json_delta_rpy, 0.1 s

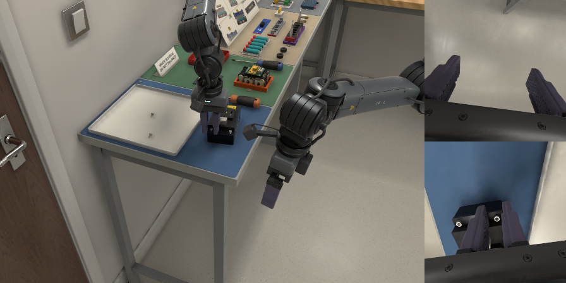R 468 -166 57, 0 0 -100, 70 -72 0, 22. L 500 146 109, 5 -14 -99, -89 -46 2, 94. Base. Camera 954 566 742, -43 -64 -64, -82 57 -1

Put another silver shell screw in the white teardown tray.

{"right": {"position": {"x": -0.2, "y": -0.9, "z": 0.0}, "rotation": {"roll": 0.0, "pitch": 0.1, "yaw": -0.5}}}
